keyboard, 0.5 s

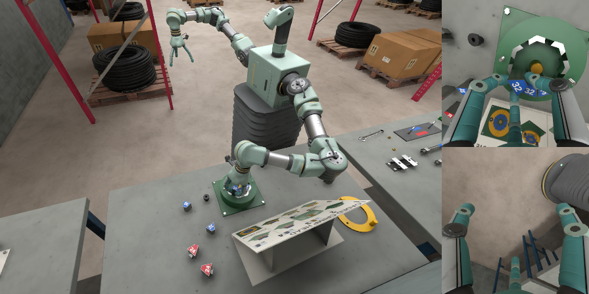R -270 548 1306, 0 100 0, 42 0 -91, 142, tips 0 -82 147, 71 41 147, -71 41 147. L 59 756 457, -14 99 -3, 44 9 89, 26, tips 0 26 148, 15 -10 147, -15 -10 147. Base. Camera 1702, 0 73 69, 100 0 0

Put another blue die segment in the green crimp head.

L> f13 x15
